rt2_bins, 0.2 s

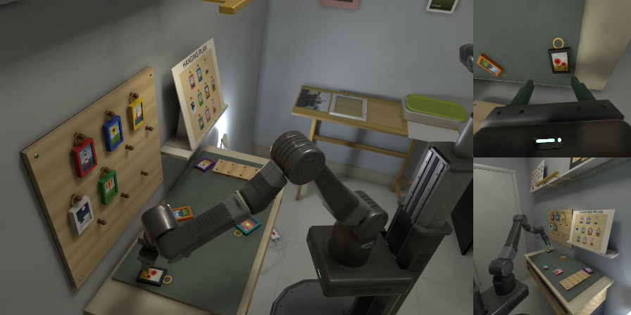R 720 88 120, 20 -31 -93, 37 90 -22, 77. Base. Camera 574 741 953, -10 -80 -59, -100 8 6

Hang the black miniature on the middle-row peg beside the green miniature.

0 126 129 111 149 144 134 77 128 128 128
